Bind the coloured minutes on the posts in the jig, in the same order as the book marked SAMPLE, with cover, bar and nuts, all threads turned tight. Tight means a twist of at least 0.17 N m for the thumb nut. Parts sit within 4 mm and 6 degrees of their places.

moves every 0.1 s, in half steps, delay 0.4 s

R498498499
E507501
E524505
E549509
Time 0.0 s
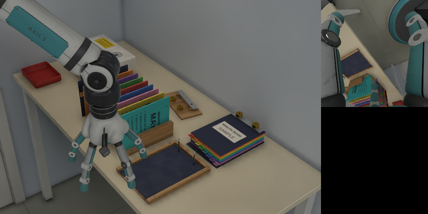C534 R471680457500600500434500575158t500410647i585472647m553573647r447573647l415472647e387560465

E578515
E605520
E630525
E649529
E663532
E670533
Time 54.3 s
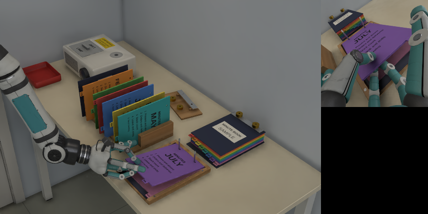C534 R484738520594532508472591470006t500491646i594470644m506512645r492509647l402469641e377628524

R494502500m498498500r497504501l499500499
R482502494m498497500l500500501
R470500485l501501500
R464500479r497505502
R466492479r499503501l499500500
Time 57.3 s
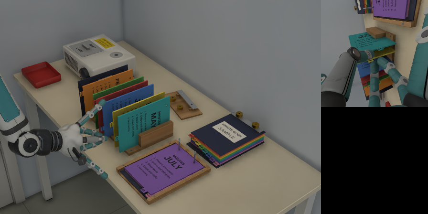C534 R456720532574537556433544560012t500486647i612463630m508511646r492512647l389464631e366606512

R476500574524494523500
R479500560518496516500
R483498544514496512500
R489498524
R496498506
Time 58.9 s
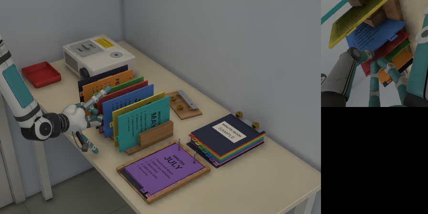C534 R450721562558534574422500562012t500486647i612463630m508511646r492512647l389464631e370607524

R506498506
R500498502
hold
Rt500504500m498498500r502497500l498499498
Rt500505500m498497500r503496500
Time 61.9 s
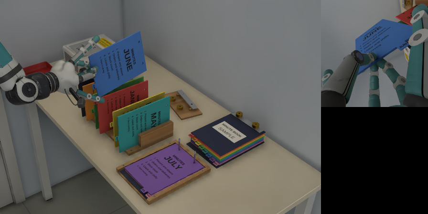C534 R452673556566515573425519564001t500493646i596469643m505508646r494507647l401468640e352582525

R527510461473508475500
R529510459473510475500
R529508459473510475500
R529508461470508477500
R527508461470508477500t499527479m488480483r515479480
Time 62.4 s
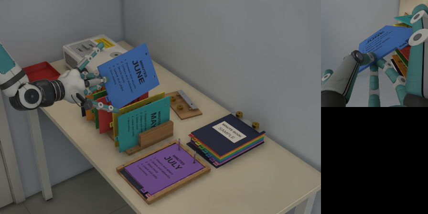C534 R461676545575517564438552559001t500492646i596469643m505507645r494506646l401468640e354584522

R527510461473510475500
R527514461473510475500
R527524463471510475500
R525540467471510475500
R521562470473508475500
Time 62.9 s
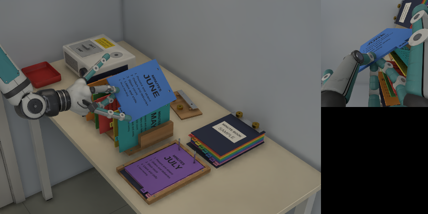C534 R469680533583516553456578545001t500492646i596469643m505507645r494506646l401468640e357589519

R517580474473508475500t499527479m486480483r515479481
R512594478472508477500
R510600482474508477500
R510600482476508477500
R508596484476508479500
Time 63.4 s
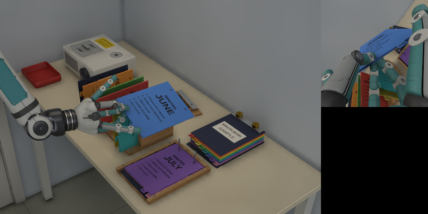C534 R477692524590509543479595524001t500492646i596469643m505507645r494506646l401468640e364600516

R506580486480508484500
R504560490484506486500
R502538494490504490500
hold
R498500500
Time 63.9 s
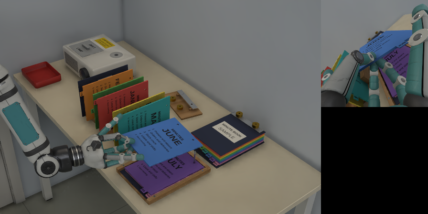C534 R480716519593502536497600504001t500492646i596469643m505507645r494506646l401468640e373627512

hold
hold
R500498498496498496500
R502502496492496494500
R500502496494498494500t499527479r516480482
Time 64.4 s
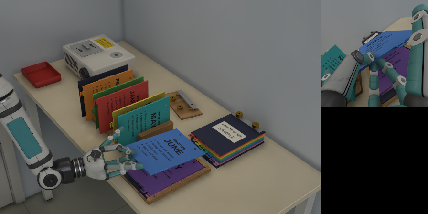C534 R481726517594498533504600496001t500492646i596469643m505507645r494506646l401468640e375638512

Rt499527479
Rt499527479
R498496502t499527479r516480481
Rt499527479
Rt499527479
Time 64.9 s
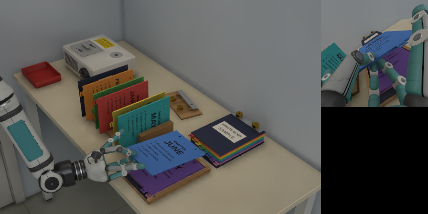C534 R482726516594497534507599492001t500492646i596469643m505507645r494506646l401468640e375640511

Rt499527479
R498498500t499527479
R498502502t499527479
R498506502t499527479
R498508502t499527479
R498510500t499527479
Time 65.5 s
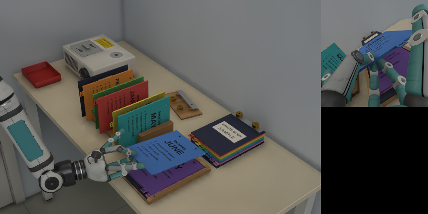C534 R482726517594496534507599492001t500492646i596469643m505507645r494506646l401468640e375640512

R498510500t499527479
R498510500t499527479
R496508500t499527479
Rt498527479
R498500500t498527479r516481482
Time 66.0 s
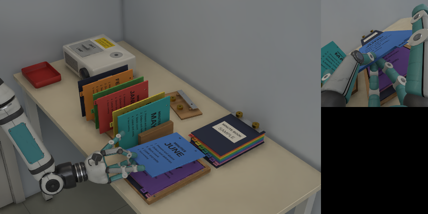C534 R482729517594497534507599492001t500492646i596469643m505507645r494506646l401468640e375643512

Rt498527479
Rt498527479
Rt498527479
R498500500500500500500t498527479
R498504500t498527479
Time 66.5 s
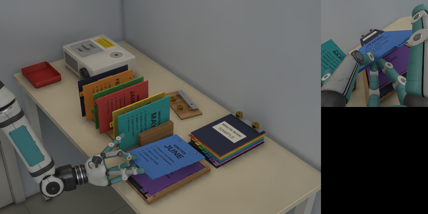C534 R482731517594496534507599492001t500492646i596469643m505507645r494506646l401468640e375645512

R498508502498500502500t498527479
R498510502496500504500t498527479
R500510502494500508500t498527479
R500510502492500512500t498527479
R498510500488500516500t498528479
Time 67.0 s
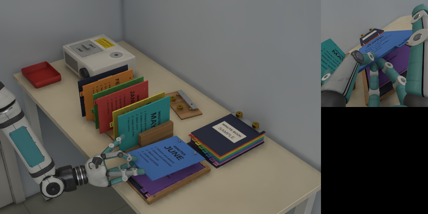C534 R482732517594497534506599492001t500492646i596469643m505507645r494506646l401468640e375646512

R496512500486500520500t498527479
R496510500484500522500t498527479
R496508500483500524500t498527479
R498506500484500522500t498527479m486479482
R498504500486500518500t498526479r517481481
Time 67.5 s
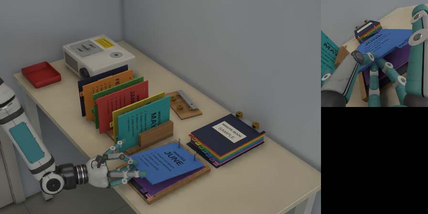C534 R482737517593511534495599484001t500492646i596469643m505507645r494506646l401468640e375643512

R498502500492500510500t498526480m486477481
Rt498525480
R498498500500500502500t498525481m487476480r518480480
Rt498524481
Rt498524481m486476479
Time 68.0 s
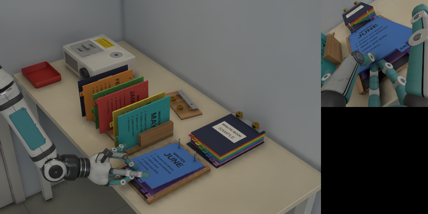C534 R482740517590532531477593471001t500493645i596469643m504509646r493507647l401468640e375633513

Rt499519487m489481485r514485486
Rt500507496m496493496r505495496
Rt500499500m501500500r500501500
hold
Rt500499499m500500499r500500499
Rm500500499r500501499
Rt500498499m501502499r499502499
Rt500498500m501501500r498503500
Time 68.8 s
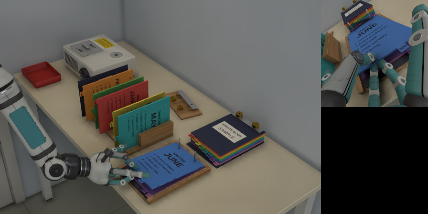C534 R482740517589533531476593470003t500493646i596469643m504510647r493508647l401468640e375633514

Rt500498500r498504500
Rr498504501
R494498500
R486498492r497505502
R476494483
R468476477r498504502
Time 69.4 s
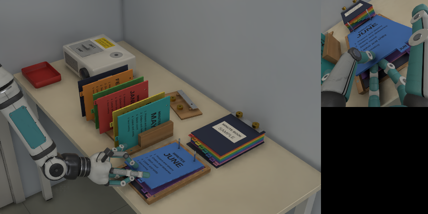C534 R482740517589533531476592470009t500489645i596469643m507512647r492508645l401468640e375632514

R463458475r500500501
R460448481508500504500i504499497l497499498
R460450489518502510500t500499501i509497493m501499500r502498499l493498494
R470462503526504515500t500498501i510497493
R478478514530504517500t500498501i512496491l496499497
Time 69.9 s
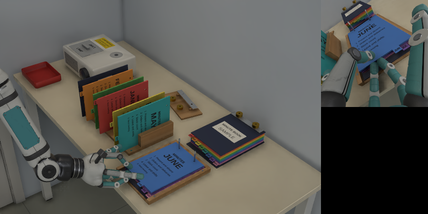C534 R477737513589533531476592470013t500488645i596469643m507512647r489514648l401468640e374629511

R484486518532504517500i509497492m501500500l490497491
R484486518534504517500i506498494
R482484518534504517500r501499500l493497493
R482486518532504517500i503499498l493498494
R482486520532506517500l493498494
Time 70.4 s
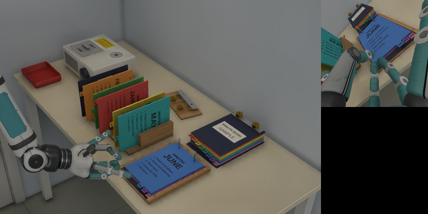C534 R469728513587536535466593487012t500487646i606466635m508512647r491512647l397467638e369616509

R482486520532506517500l496499496
R484486518532504517500l498499498
R484486518534504519500
R482486518534504519500
R482486520532504517500
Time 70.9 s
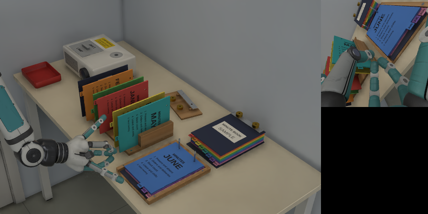C534 R464725518582538542451585520012t500486646i613463629m508512647r492511647l388464630e368612510

R484488520532504517500
R486488520532504519500
R490490522532502521500
R493492524530500521500
R497494528530498521500
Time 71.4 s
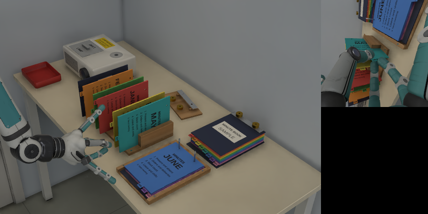C534 R460721523578537550440565546012t500486646i613463629m508512647r492511647l387463629e366609510

R499496530528498523500
R505498530527496525500
R507500532527494525500
R507500532526494523500
R507498528522496520500
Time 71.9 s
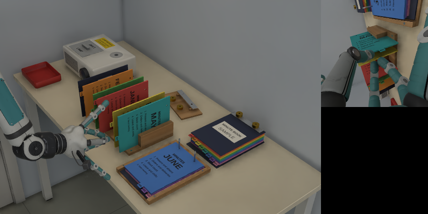C534 R459720530571536560430537561012t500486646i613463629m508512647r492511647l387463629e367609511

R506498522518496518500
R504500516512496512500
R502498510506498506500
hold
hold
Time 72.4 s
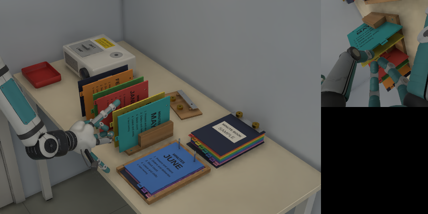C534 R461720539561535571423506563012t500486646i613463629m508512647r492511647l387463629e369613512

R496498500
R498498500
R504500504
R512500510502500498500
R518502514
R520500516
R518500516
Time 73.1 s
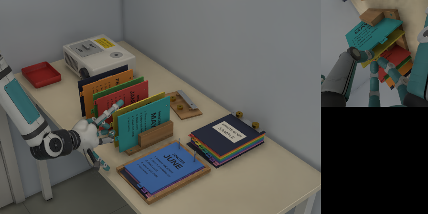C534 R461720540558535573422500562012t500486646i613463629m508512647r492511647l387463629e370615513

R516498514
R514498512
R512498510
R506498506
hold
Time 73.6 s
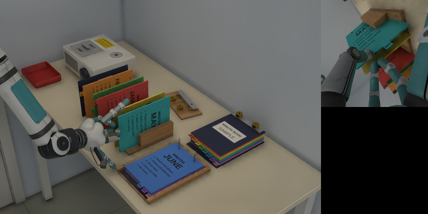C534 R466721544559534574422500562012t500486646i613463629m508512647r492511647l387463629e372618515

R498498500
Rt500503501m498497500r503497500
Rt500504501m497496500r504496500
Rt500505500m497495500r504495500
Rt500506499m496495499r505494501
Rt500506497m496495497r506492499
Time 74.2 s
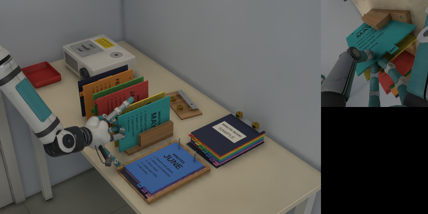C534 R469721546559534574422500562012t500486646i613463629m508512647r492511647l387463629e373619517

Rt500516489i497501502m490487490r510487489l503501502
Rt500525480i494502505m485480482r515480479l506502505
Rt500528477i494502505m483479479r516479476l506502505
R492488496t500527479i494502505m484478480r517478478l506502505
R484470490t500526480i494502505l506502505
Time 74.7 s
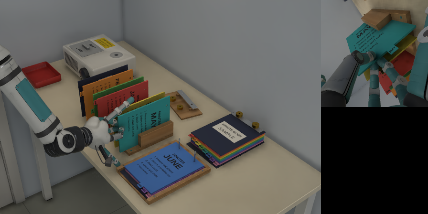C534 R469722546559534574422500562005t500490648i613463629m507509648r494508650l387463629e373619517

R478456486t500525481i494502505l506502505
R474450483i494502504l506502504
R472448481i494502504l506502504
R472446481i494502504l506502504
R478436486504498494500i493502504l506502504
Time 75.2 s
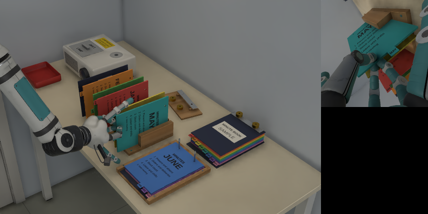C534 R468719545559534574422500562001t500493645i605466636m505508646r494507647l395466636e372617516

R488422494510498484500
R500428496509500476500
R510450494497502472500i497501501l501500500
R514474488487504470500
R514492486479506472500i497501501r517478480
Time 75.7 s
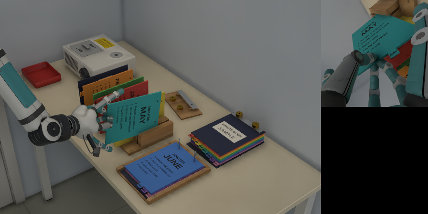C534 R462705540559532574422500562001t500493645i596469642m505508646r494507647l404469642e366604514

R512504484473508473500l502501501
R510506484471508473500
R510506482473506473500
R512506482473506473500
R512508482473508473500
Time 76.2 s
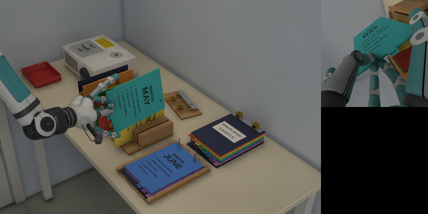C534 R465694538567522571426523563001t500493645i590471644m505508646r494507647l407469643e363600515

R512508484473508473500
R512506484473508475500t499527479l502501500
R512506484473508475500
R510508482473508473500
R510508482471508473500t499527479r516479481
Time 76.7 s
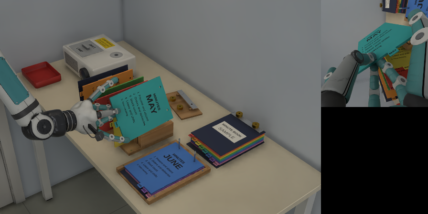C534 R469697533577522560440556557001t500492646i590471645m505507646r494507647l409470644e364600515

R512512482471508473500
R512518482473506473500
R512530482473506473500
R512540480473508473500
R512552480473508473500
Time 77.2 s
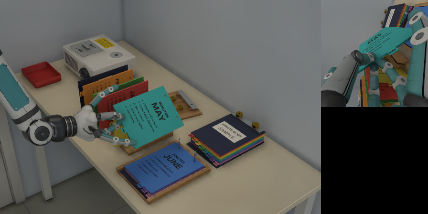C534 R473699528585518549459581541001t500492646i590471645m505507646r494507647l411471645e366603515

R512560480473508473500
R512562480473508475500t499528478m485479482r516480482l500500501
R510560480475508475500
R508550484478506480500
R506540488482504484500
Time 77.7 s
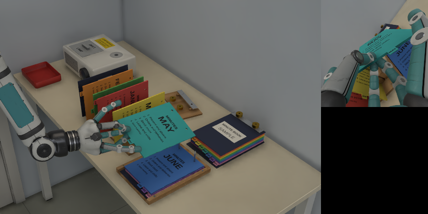C534 R478709523591509540483597519001t500492646i590471645m505507646r494506647l411471644e371616514

R504522492488504488500
hold
R498498500t499528478r516481483
Rt499528478
Rt499528478m485479481
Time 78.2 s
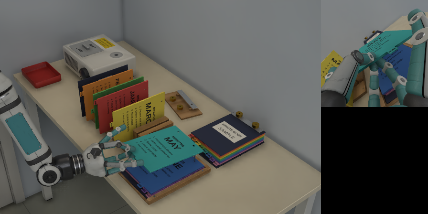C534 R481724518594499534503600497001t500492646i590471645m505507646r494507647l410471645e375636512

R498500500t499528478
R500506498498498498500t499528478
R500506496t499528478r516482483
R498502498t499528478
Rt499528478r516482484
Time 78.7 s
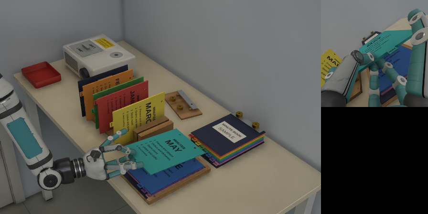C534 R481726517594497533505600495001t500492646i590471645m505507646r494507647l411471645e375638512

Rt499528478m484478480
Rt499528478m485479482
Rt499528478m485479481
Rt498528478r516483484
Rt498528478
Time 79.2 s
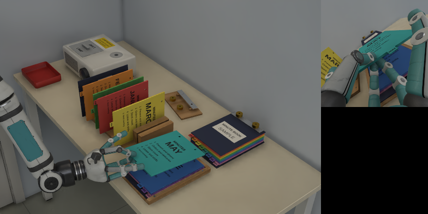C534 R482727517594497534505600494001t500492646i590471645m505507646r494507647l411471645e375640512

R500498500500498498500t498528478
R500502500t498528478r516483485
R498506500500500498500t498528478m484478480
R496508500t498528478
R496510500t498528478
R498510500t498528478r516484485
R498510500t498528478
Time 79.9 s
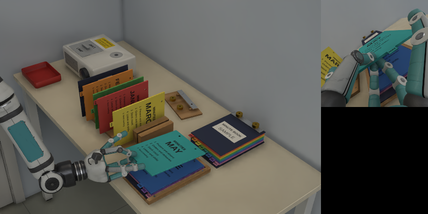C534 R482728517594497535505600494001t500492646i590471645m505507646r494507647l411471645e375641512

R498508502t498528478
Rt498528478m484478479r515484486
R498496500t498528478
Rt498528478m483478479
Rt498528478
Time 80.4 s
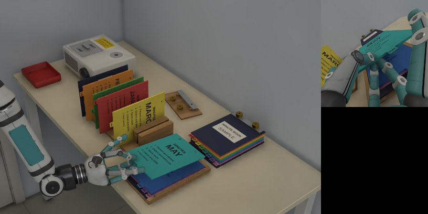C534 R482731517594497534506600494001t500492646i590471645m505507646r494507647l411471645e375645512

R498498500t498528478r515485486
R498502500500500500500t498528478m483477478
R498504500498500502500t498528478
R498506502498500504500t498528478
R500506502496500506500t498528478r515485487
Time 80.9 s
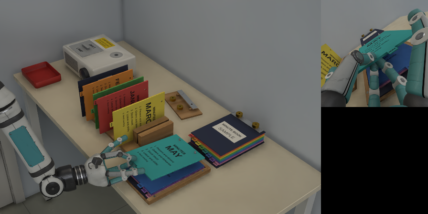C534 R482732517594497534506600494001t500492646i590471645m505507646r494507647l411471645e375645512

R500508502492500510500t498528478
R498508500490500514500t498528478r515486487
R496508500488500518500t498528478m482477477
R496506500484500520500t498527478
R496506500484500522500t498527479
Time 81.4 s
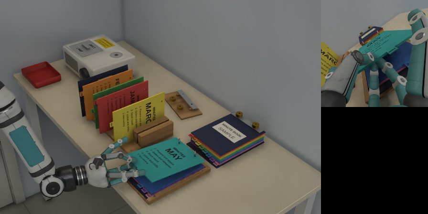C534 R482734517594501534502600492001t500492646i590471645m505507646r494507647l411471645e375645512

R498504500484500522500t498527479m483476477r516486487
R498502500486500520500t498526480m484476478r518477479
R498500500490500514500t498525481
Rt498525480m484474476r519478478
R498498500498500502500t498525481
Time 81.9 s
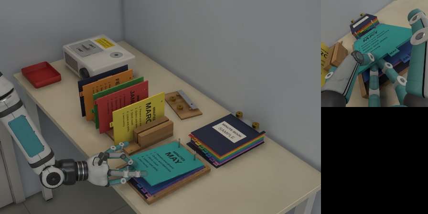C534 R482737517592520533486597480001t500493645i590471645m504508646r494507648l411471645e375636512

Rt498525481
R498496500t498525481r519478479
Rt498525481
Rt499519486m487479482r515483485
Rt500507496m495492495r505494496
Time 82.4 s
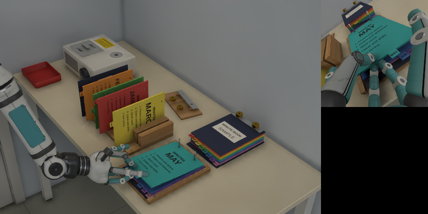C534 R482738517589533531476593472001t500494645i590471645m504509646r493507648l411471645e375631514

Rt500499500m500501500r500501500
hold
Rm500500499r500500499
Rt500499499m500500499r500500499
Rt500497499m501501499r499502499
Rt500496499r498503499
Rt500497500
Rt500499501r498504501
R496498500t500501501
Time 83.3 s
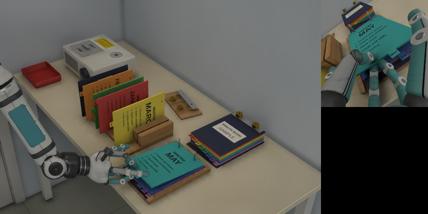C534 R482738517589533531476593472006t500491645i590471645m505511647r492509648l411471645e375631514

R486498492t500501500r498505502
R474494483
R465474475r498504502
R463454475502500500500r500499500
R460448483510502506500i507498497m501499500r500499499l493498496
R460452493520502510500t500498501i515495492r502498499l487496492
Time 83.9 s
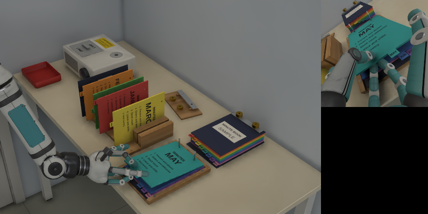C534 R482738517589533531476593472010t500488646i590471645m506512646r491510646l411471645e374631513

R470464505528504515500i516495490m502499500l484495489
R478480514532504517500t500498501i512496492r502499499l487496491
R482488520534504517500l490496493
R482488520534504519500i505498496l494498495
R482486520534504519500l495498495
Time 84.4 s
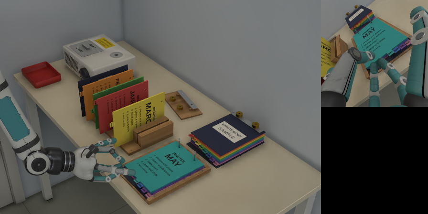C534 R471729511588534532471594479012t500488645i596469642m507512646r490513647l405470643e370618509

R482486520534504517500i504499497
R482488520534504517500i504499496l498499498
R482488520534504519500i504499496l498499498
R482486520534506519500
R482486520534506517500
